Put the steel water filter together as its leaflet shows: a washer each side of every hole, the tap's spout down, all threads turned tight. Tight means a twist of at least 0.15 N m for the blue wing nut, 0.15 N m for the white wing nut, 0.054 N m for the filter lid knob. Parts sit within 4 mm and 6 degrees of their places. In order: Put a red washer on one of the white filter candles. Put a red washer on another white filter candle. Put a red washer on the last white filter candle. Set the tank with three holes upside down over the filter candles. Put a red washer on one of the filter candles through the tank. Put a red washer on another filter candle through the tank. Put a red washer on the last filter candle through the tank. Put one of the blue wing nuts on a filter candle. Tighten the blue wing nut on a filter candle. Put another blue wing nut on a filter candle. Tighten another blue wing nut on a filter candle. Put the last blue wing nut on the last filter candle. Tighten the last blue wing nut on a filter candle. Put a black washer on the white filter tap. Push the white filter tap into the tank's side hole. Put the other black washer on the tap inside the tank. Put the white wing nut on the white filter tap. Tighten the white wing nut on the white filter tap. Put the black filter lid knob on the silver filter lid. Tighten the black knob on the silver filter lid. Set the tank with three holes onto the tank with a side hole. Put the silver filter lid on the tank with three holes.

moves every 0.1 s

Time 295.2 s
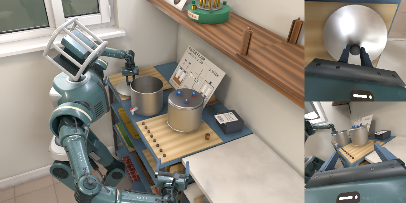C536 R525727459515500599599500485109e445706405 L465760662500600500401500486031e391692661

L500505500499554501500
L500505500499557501500e503500501
L500505500500558501500e500499500
L499504500499554501500e500499500
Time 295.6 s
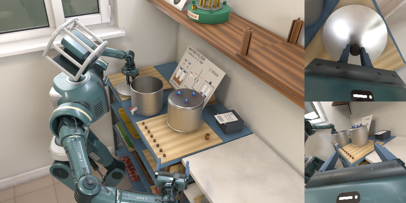C536 R525728459515500599599500485109e445706404 L466761662501600500420500560031e391691661

L499503500499536501500
L500503500
hold
hold
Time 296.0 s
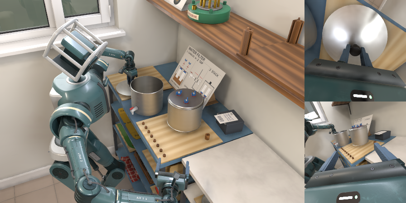C536 R525727459515500599599500485109e444706404 L465761662500600500441500581030e391691661

R503501510 L500502500500501500514
R506502522500499500500 L500501500500501500516
R510503538500497500500e517503509 L500493500
R514505547500497500500e523504513 L503482499499500499514e498501499
